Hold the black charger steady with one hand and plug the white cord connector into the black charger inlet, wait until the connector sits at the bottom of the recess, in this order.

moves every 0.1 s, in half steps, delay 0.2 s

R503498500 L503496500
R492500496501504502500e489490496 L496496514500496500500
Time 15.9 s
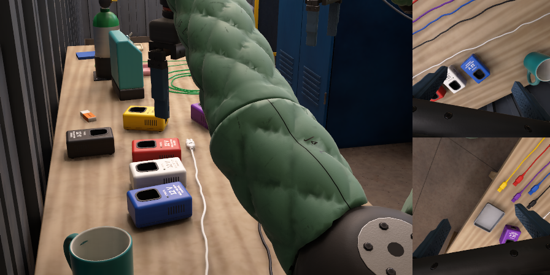C523 R564562537500600500445500416110e650547620 L493564436500600500445500416110e533560328

R474502487503508503460e479470494 L484496531500492500482e476500537
R450506479502516506460e463442486 L467500555500486500500e465482552
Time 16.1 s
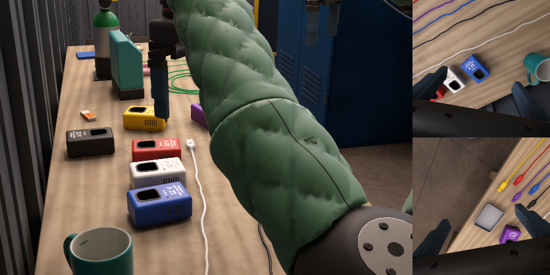C523 R563562537500600501444500417110e649546620 L492564437500600500446500416110e532561329

R427510467505522509460e447414476 L450500579500478500500e452466572
R414514464508526509476e431426463 L442500593500474500500e447476594
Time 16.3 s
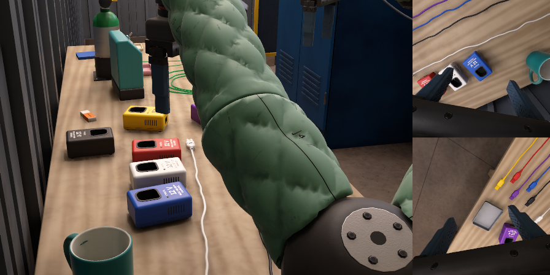C523 R558563535498600502440500420070e646540619 L489564442500600500451500413092e529558334

R409516463508530509500e421464450 L438500599501472502500e450494604
R410520462508530509500 L439506600500474503500e454476599
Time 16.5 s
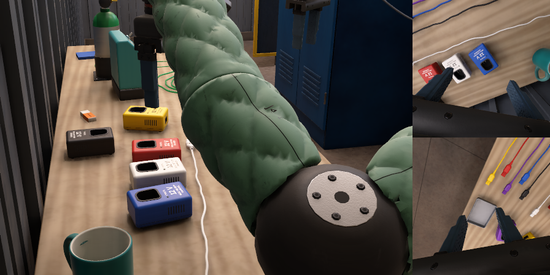C523 R548565531496600505433501426046e639530616 L482565452501600500459500409092e524555342

R409520460509528511500 L441506602500474503500e456442592
R409524460510528510500 L439506603501472502500e461424588
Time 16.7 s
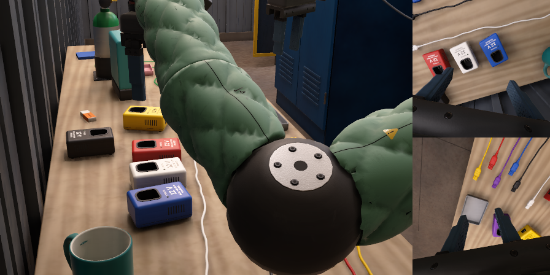C523 R538568527494599508425501434046e631529610 L475566463501600499468500405092e519553352

R413526462509528508500 L440510597503472503500e467450596
R414532464509528508500 L440516597503472503500e471486613
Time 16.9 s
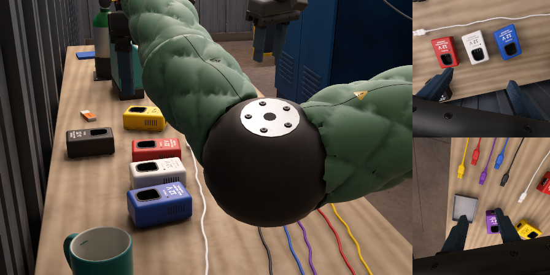C523 R528571523492599513418501443046e622529604 L468567474501600499478500402092e515544361

R414538467509528508500 L440524597501472502500e477508621
R415544468511528507500 L441532599501472502500e480512629
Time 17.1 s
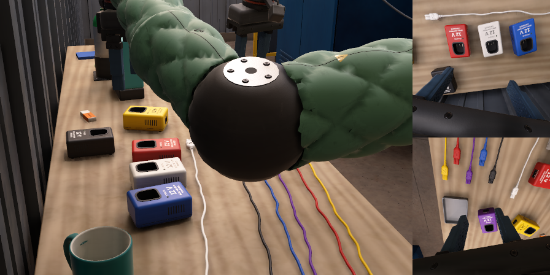C523 R519574519491598517413501451046e615529597 L461569484501600500488500401092e512541371

R422550473511528507500 L443540592500472503500
R430560477512528506500 L449552587500472503500
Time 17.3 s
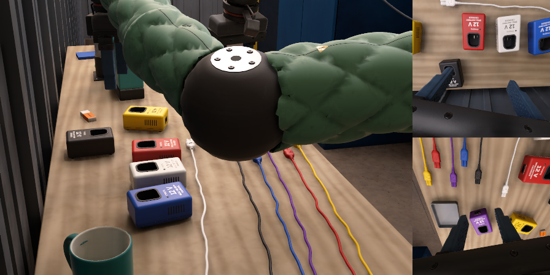C523 R509579516492597521408501461046e607531589 L454573495501600500499500400092e510542384

R435570480512530506500 L453568582500472503500
R452572488512526506500 L465576562501474502500
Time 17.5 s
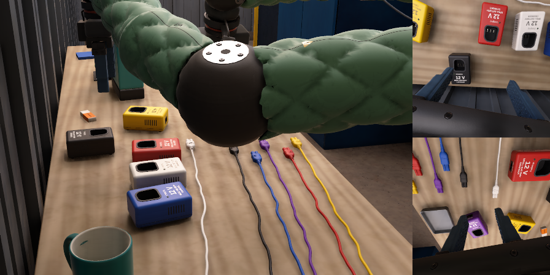C523 R501586513493596526404501471046e601533581 L448578504501600499509499400092e509544395

R472566497509520505500 L480572539501480502500
R488550502505514503500 L491558520500486503500e508524542
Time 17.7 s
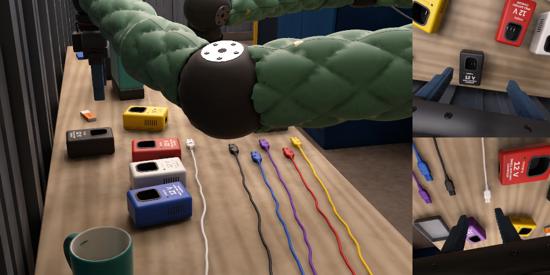C523 R495594512495595531402501481046e597536574 L444587511501600499519499402092e510547404

R497532503 L499540508e505518532
R503518503 L501518502
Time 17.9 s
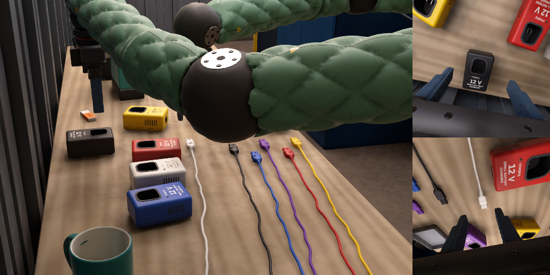C523 R493600512496594534401500487046e595539572 L442594514501600499524499403092e510549407

hold
hold
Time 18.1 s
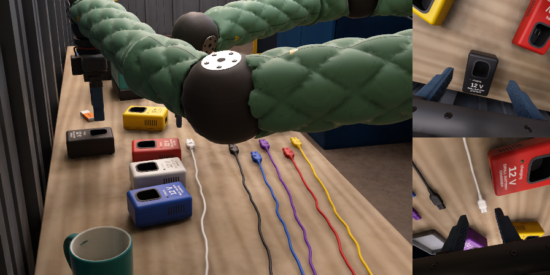C523 R493603512496594534401500487046e595540571 L442597514500600499525499403092e510550407

L503498500
hold
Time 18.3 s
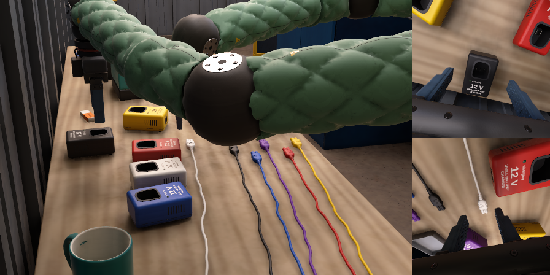C523 R493603512495594534401500487046e595540571 L442597514500600499525499403092e510550407

hold
R503494500 L506494501
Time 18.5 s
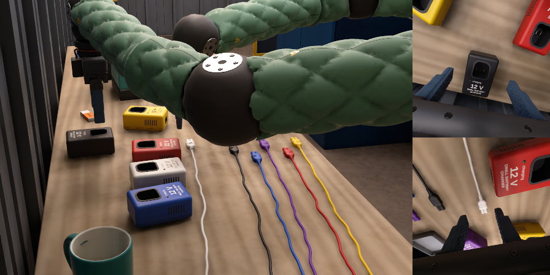C523 R493603512495594534401500487046e595540571 L442597514500600499525499403092e510550407

hold
R506494501 L506494501
hold
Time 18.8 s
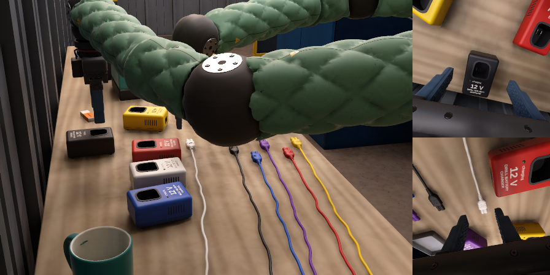C523 R492603512495594534401500487046e595540571 L442597514500600499525499403092e510550407

R503496500
R501500502500500500492 L503500500501500502492
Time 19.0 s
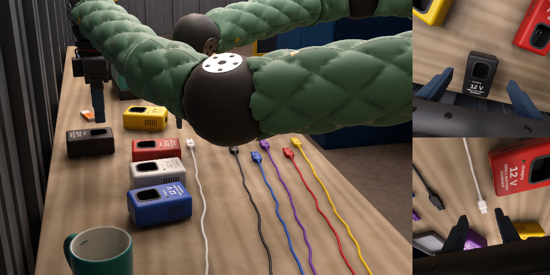C523 R493603512495594534401500487046e595540572 L442597514500600499525499403092e510550407

R499516508 L502518499
R496532514 L499536498502500499500
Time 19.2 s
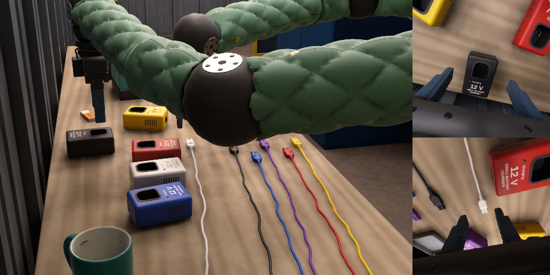C523 R493603512495594534401500487046e595540571 L442597514500600499525499403092e511551406

R497542518 L499550498502500499500
R499544518 L500550500
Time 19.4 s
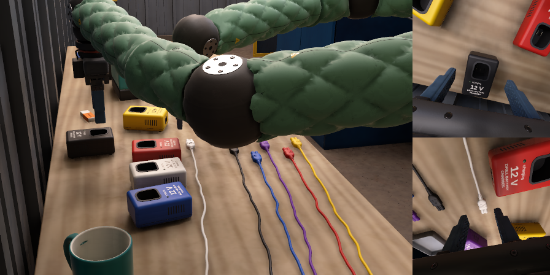C523 R492605513495594534401500487038e595542571 L442600514500600500525500403084e511553406

R501540517 L502544499
R502530512 L503534500
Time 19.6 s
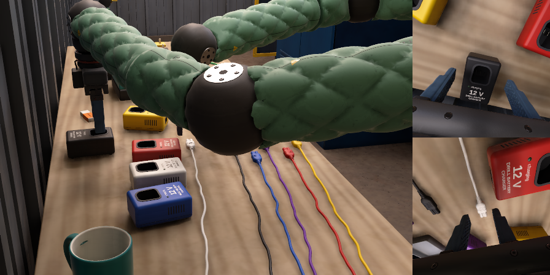C523 R492610515496594534401500487038e596544572 L442606514500600500525500403084e511556406

R502518509 L506520501
R504510505 L506512501
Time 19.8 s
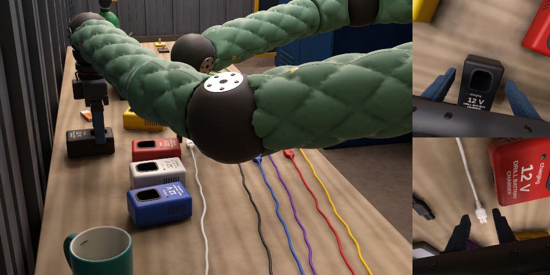C523 R491615517496594534401500487038e596546572 L441611513500600500525500403084e512558407

hold
R503498500
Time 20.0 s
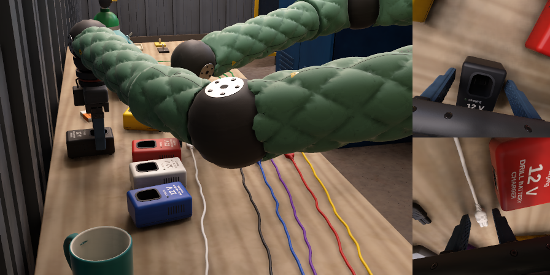C523 R491617518495594534401500487038e597547572 L442613513500600501525500403084e512559406

hold
hold
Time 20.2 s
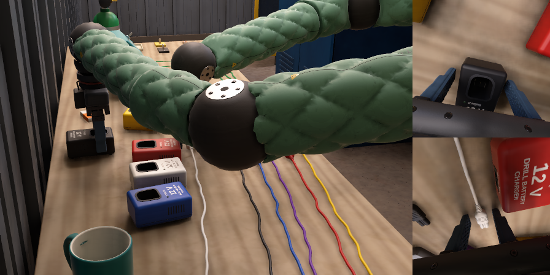C523 R491617518495594534401500487038e597547572 L442614513500600500525500403084e512559407

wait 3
L503494500
hold
hold
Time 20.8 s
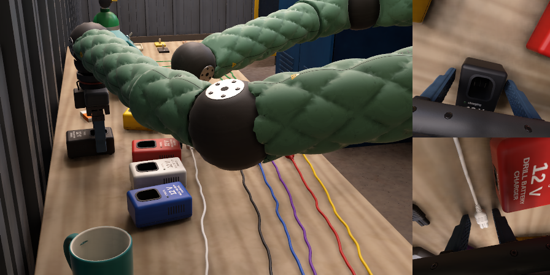C523 R491617518495594534401500487038e597547572 L442614513500600501525500403084e512559407

R503498500500500500462 L503496500500500500460
L503496500500500500460
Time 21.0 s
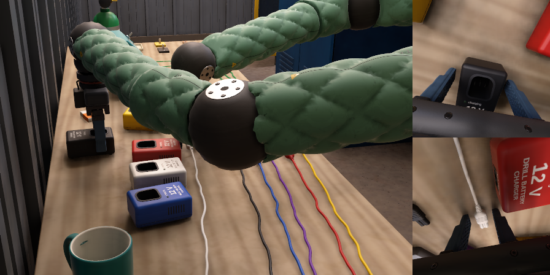C523 R491617518495594534401500487038e597547572 L442613513500600501525500403084e512559407

L503496500500500500460
L503496500500500500460
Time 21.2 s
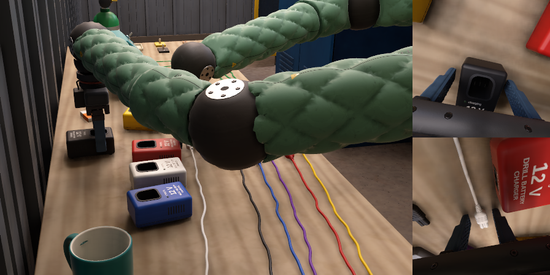C523 R491617518495594534401500487034e597547572 L442613513500600501525500403074e512559407

L503496500500500500490
R503494500500498500500 L503490500500500500490
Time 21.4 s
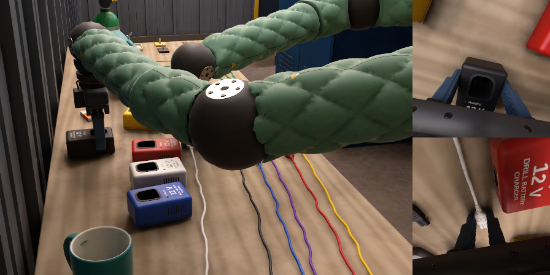C523 R491617518495594534401500487018e597547572 L442613514500600501525500403065e512559407

R503490500500494500500 L503478500500500500490e501490520
R503488500500490500500 L506466501500504500500
R503488500500486500500 L507456499500508503500
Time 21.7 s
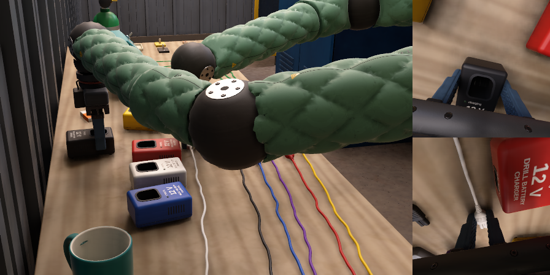C523 R491617518495594534401500486018e597546572 L442613514501600501525500403065e512557407

R503488500500480500500 L510452500500518503500
R503488500500476500500 L513452497500532500500
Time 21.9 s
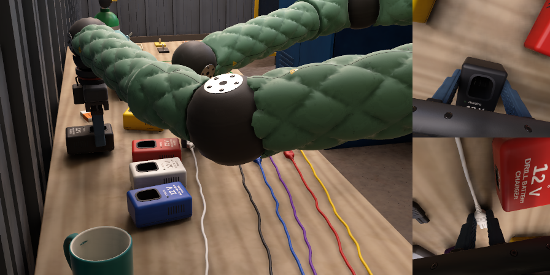C523 R491616518494594534402500482018e597546573 L442609514500600501523501403065e511556406

R503488500500474500500 L517460496499550498500
R501488502500474500500 L518466493500566500500
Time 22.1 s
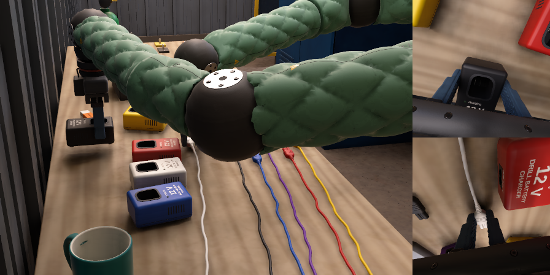C523 R491615518491594533404500474018e598544575 L443604513500600501515501401065e511554405

R501488502500474500500e503508503 L519474495500574500500e499490508
R501488502500474500500 L520484496500578500500e499488506
